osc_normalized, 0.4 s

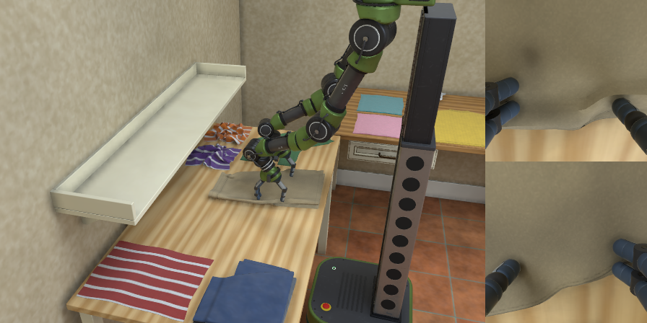R 437 -93 24, 0 0 -100, 100 3 0, 85, tips 0 -52 146, 12 50 147, -12 50 147. L 432 113 25, 0 0 -100, -100 -2 0, 85, tips 0 51 145, 12 -50 147, -12 -50 147. Base. Camera 25 1707 1182, 27 -82 -51, -95 -30 -2

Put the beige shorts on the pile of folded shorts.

[0.001, -0.002, -0.015, 0.000, 0.000, 0.000, 0.00, 0.000, 0.085, -0.003, 0.000, -0.073, -0.003, 0.000, -0.072, -0.003, -0.001, 0.003, -0.026, 0.000, 0.000, 0.000, 0.11, 0.000, -0.088, 0.000, 0.000, 0.066, 0.000, 0.000, 0.077, 0.000, 0.000, 0.000, 0.000]
